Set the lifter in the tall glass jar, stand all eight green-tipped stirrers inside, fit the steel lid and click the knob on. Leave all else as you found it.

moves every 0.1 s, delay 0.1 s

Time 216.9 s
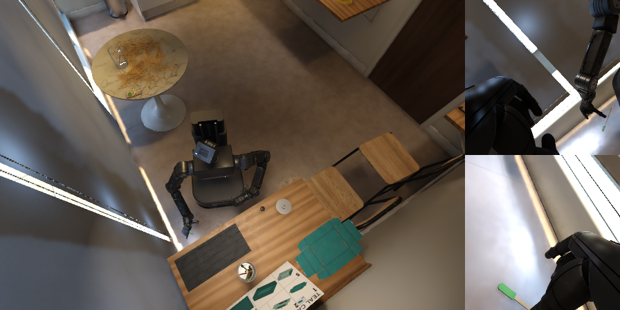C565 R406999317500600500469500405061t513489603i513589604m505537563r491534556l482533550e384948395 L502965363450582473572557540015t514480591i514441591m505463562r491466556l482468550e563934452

R500506500t500508501i500492501
R501509499t500511497i500489496
R501510499t500511492i500488491
R501511499t500511488i500489487
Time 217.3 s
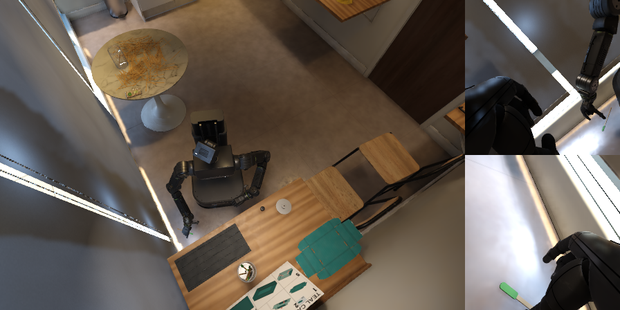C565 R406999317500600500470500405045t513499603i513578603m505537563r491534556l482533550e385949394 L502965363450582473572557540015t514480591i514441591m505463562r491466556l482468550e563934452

R500511499t500511489i500490490
R500511499t501512493i501490495
R500511500t501511497i501490499
R500512500t501506499i501495500
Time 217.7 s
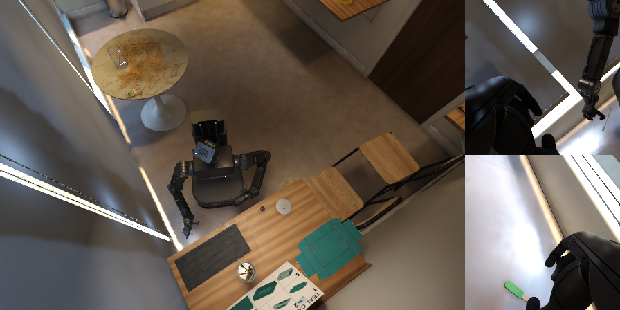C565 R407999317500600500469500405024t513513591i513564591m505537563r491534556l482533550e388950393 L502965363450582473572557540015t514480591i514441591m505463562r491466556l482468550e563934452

R501511500i500495500
R501511500i501496500
R500511499i500497500
R500511499500501500500t500503500
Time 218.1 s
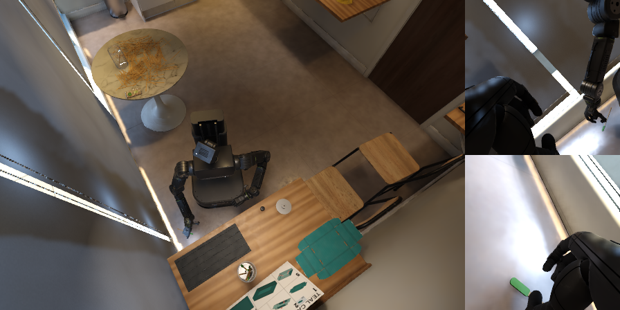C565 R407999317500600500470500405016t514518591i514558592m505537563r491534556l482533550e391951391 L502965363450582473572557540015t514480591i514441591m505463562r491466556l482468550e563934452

R500510500t500502500
R500508500t500505498i501495498m500500499r500500499l501500499
R500506500t500501500i500499500m500499500r501500500l501500500
R501504500t500503499i500497499m500500499l500500499
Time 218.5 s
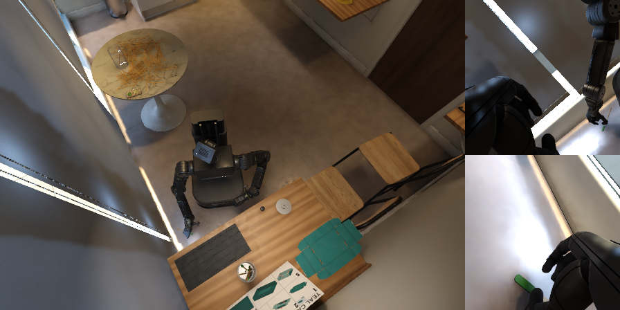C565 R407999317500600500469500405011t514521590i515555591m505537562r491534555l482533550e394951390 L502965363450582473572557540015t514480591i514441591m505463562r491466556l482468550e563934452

R500502500t500500501i500502501m499500500l500501500
Rr499500500
Rm500500501r499500500
R500500500
Rl500499500
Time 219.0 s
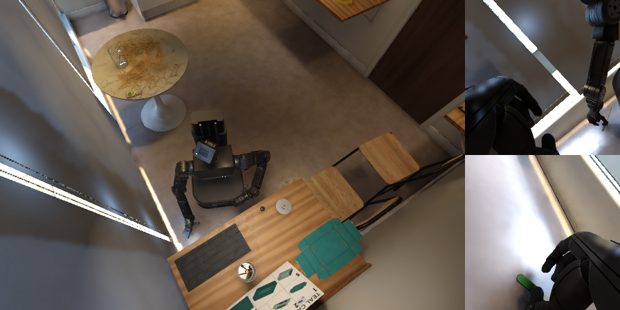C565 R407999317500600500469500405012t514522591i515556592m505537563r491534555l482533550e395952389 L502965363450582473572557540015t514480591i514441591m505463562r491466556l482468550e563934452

hold
R501501501
R501502503
R501504503e501500498
R501504502
R501504500
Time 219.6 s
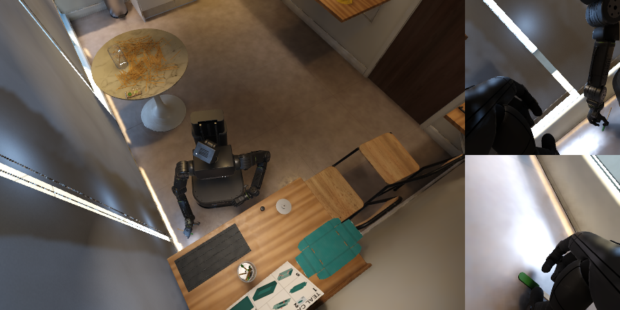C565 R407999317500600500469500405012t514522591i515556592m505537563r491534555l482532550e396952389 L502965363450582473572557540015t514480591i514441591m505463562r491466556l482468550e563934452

R500504500
R500504500
R500504500
R501503500
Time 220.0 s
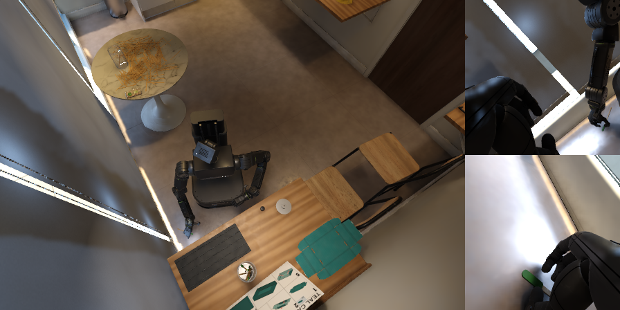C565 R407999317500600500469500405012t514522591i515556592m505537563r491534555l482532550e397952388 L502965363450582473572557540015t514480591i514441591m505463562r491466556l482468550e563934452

R500503500
R500503500
R500503500
R500504500
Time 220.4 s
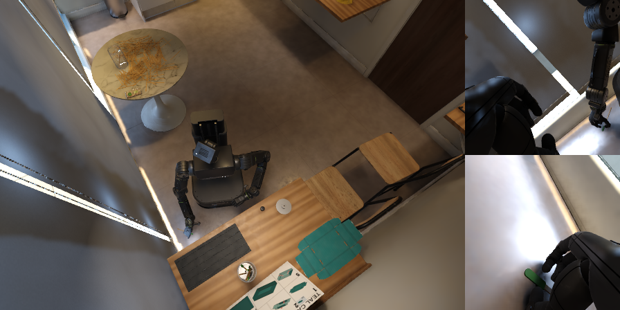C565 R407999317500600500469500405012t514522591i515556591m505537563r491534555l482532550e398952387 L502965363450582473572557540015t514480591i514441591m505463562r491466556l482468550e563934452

R500500500i499501501
hold
Ri499502501
hold
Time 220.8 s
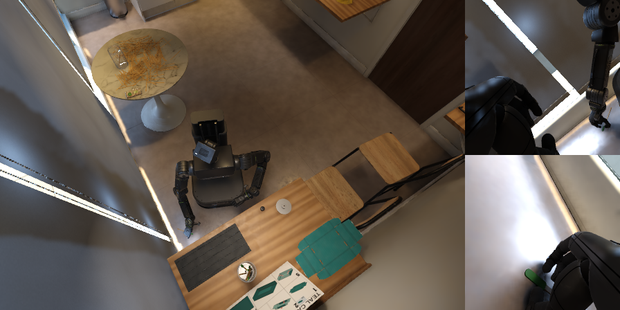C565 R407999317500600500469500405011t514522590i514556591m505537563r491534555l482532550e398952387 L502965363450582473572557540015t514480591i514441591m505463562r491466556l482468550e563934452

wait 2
Rt500504500i500498501
Rt500505500i500496501
hold
R500500501i501495500
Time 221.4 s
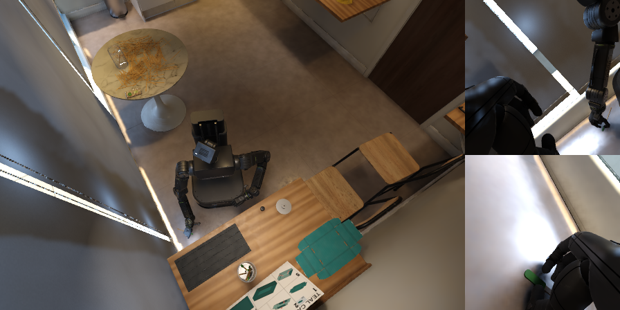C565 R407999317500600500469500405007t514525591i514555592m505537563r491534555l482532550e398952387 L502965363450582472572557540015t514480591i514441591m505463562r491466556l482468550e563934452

Ri501495500
Rt501501500i501495500
Rt500502500i500495500
Rt500502500i500495500
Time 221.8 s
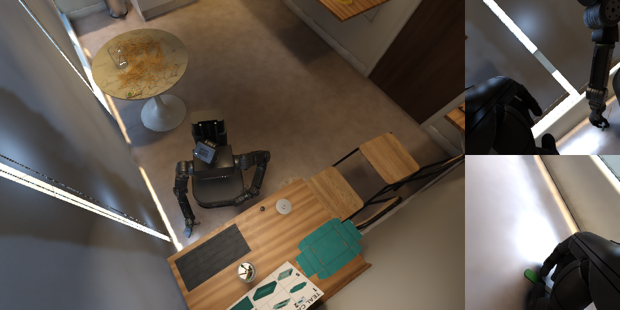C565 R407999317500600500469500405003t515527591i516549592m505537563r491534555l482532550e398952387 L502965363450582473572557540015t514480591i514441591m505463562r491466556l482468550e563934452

Rt500503500i500495500
Rt500504500i500497500
Rt500502498i500498498m500500499
Rt501503497i501497497m500500497r500500498l501501498
hold
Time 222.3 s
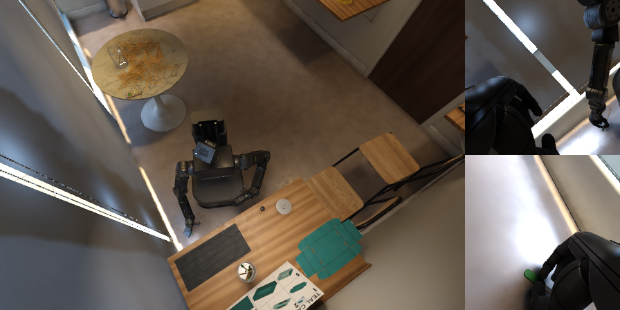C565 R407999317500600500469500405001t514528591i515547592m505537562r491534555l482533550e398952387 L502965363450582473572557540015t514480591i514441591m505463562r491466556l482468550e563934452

Rt501504498i501495498m500500497r500500497l501500498
Rm500500497l500500498
hold
Rm500500497r500500498l500500498
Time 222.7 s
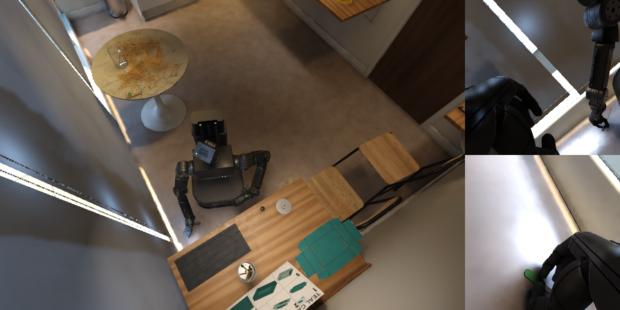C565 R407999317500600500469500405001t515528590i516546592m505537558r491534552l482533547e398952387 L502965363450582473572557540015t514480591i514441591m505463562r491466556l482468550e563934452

hold
hold
R500501500
hold
Rr500501499l500501499
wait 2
R500499500
R500498500
R500495500
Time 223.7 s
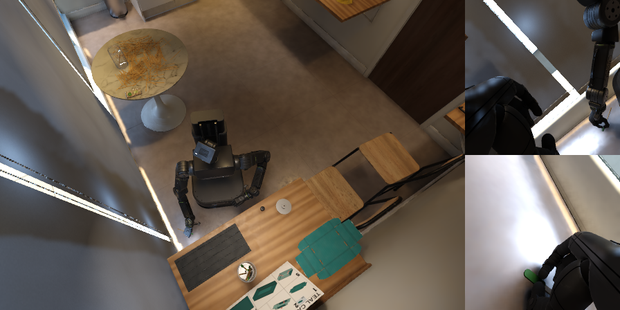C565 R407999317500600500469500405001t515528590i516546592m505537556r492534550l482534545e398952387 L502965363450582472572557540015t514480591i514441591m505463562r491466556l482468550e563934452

R500491500
R500488500
R500487500
R500485500
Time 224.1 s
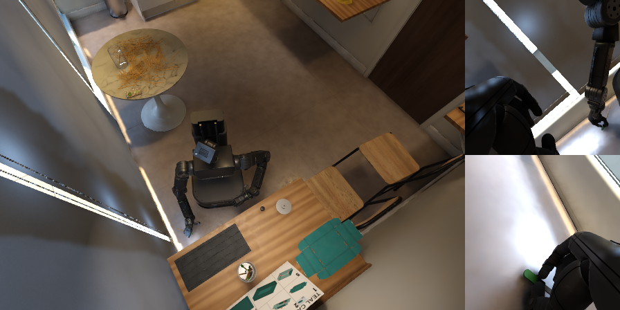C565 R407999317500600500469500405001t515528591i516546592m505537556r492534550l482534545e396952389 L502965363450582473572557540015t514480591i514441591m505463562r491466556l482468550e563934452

R499483500
R500480500
R500479501
R501484501
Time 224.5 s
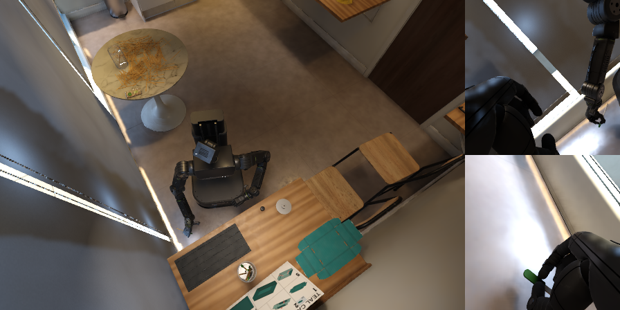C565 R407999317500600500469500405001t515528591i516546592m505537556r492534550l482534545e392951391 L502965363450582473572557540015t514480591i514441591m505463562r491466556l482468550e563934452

hold
hold
hold
hold
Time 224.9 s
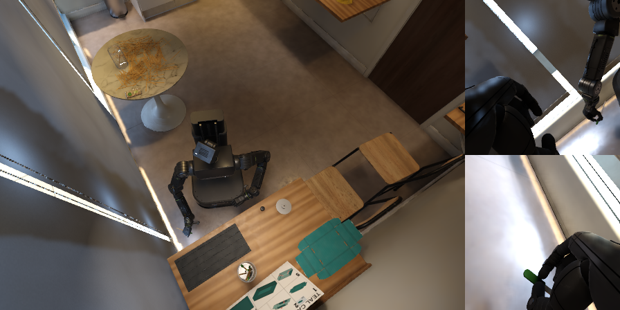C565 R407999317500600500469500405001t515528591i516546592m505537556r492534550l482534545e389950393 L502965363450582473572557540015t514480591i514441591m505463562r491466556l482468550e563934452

hold
hold
R499500499
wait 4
R500498500 L500498500
R500494500e499494499 L500494500e500495500
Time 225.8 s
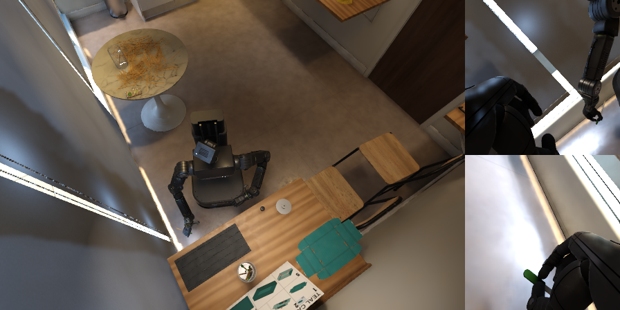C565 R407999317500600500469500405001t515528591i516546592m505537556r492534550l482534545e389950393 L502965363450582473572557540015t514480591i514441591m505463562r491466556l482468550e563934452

R500489500e499489499 L500489500e500489500
R500484500e500483499 L500484500e500484500
R500480500e500479499 L500480501e500479500
R500475500e499475500 L500475501e500475500
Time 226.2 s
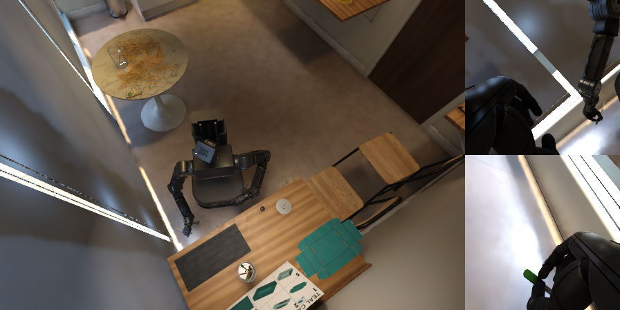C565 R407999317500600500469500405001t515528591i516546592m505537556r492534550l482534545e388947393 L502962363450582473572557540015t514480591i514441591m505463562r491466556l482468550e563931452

R500470500e498472501 L500470501e501472500
R500466500e496470502 L500466500e502470500
R500466500e497470502 L500466500e502470500
R500469500e498471501 L500469500e501471500
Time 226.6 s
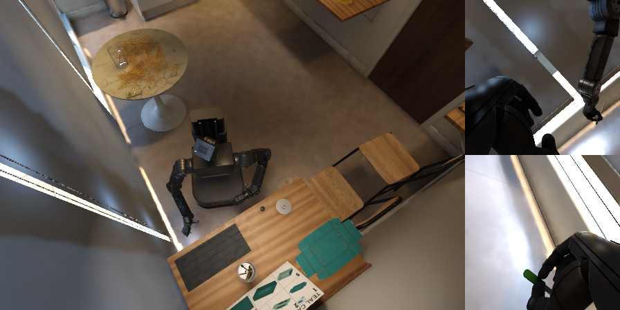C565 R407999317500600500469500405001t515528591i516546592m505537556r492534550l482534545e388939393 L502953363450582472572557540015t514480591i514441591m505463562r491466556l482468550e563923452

R500471500e500472501 L500471500e500472500
R500472500e500472500 L499472500e500472500
R500471500e500472500 L499471500e500472500
R500472500e500472500 L500472501e499472500
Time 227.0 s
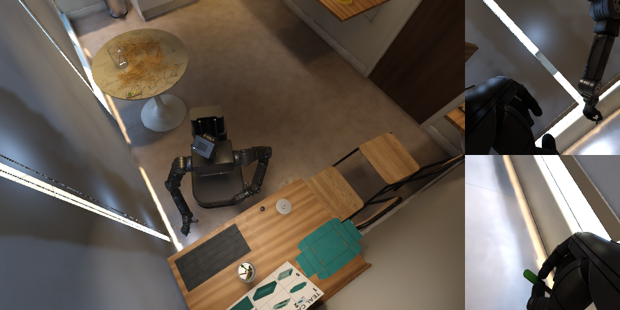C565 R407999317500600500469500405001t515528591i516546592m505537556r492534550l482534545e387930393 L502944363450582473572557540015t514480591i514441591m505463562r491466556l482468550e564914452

R500471500e500472500 L500471501e500472500
R500472500e500472500 L500472501e499472500
R500472500e501472500 L500472500e499472500
R500471500e500471500 L500472500e500472500
